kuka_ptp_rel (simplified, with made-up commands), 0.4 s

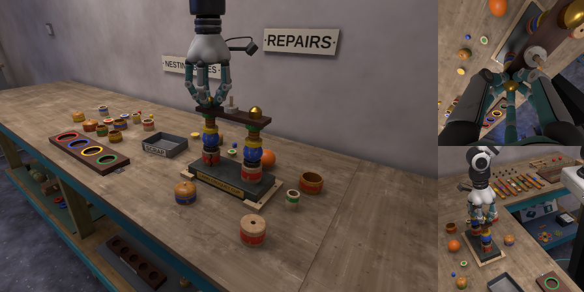R joints -7 28 103 0 49 -167, 588 70 218, 0 0 -100, -100 9 0, 22, tips 0 -19 146, 18 -6 146, 11 16 147, -11 15 147, -17 -6 147. Torso joints 786. Base. Camera 232 -396 387, 57 69 -45, 77 -64 -1

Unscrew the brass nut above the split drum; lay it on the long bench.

PTP_REL {A1 0.08, A2 -0.04, A3 -0.05, A4 0.04, A5 0.23, A6 7.66}
GRIP(24.8)
SET_thumb({thumb_x 0.0, thumb_y -7.3, thumb_z 3.1})
SET_index({index_x 9.3, index_y -3.1, index_z 4.1})
SET_middle({middle_x 8.5, middle_y 8.9, middle_z 3.8})
SET_ring({ring_x -5.4, ring_y 9.5, ring_z 3.7})
SET_little({little_x -11.3, little_y -4.7, little_z 3.8})
